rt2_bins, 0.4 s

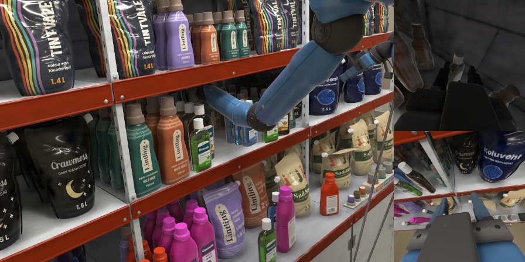R 547 -209 569, 72 35 -60, 44 -90 0, 57. L 766 536 523, 54 81 -21, 83 -56 0, 45. Base. Camera -627 782 810, 92 -27 -28, -31 -95 -8

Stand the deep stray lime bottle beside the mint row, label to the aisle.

0 128 128 128 128 128 128 102 131 132 125 127 128 129 133 128 128 128
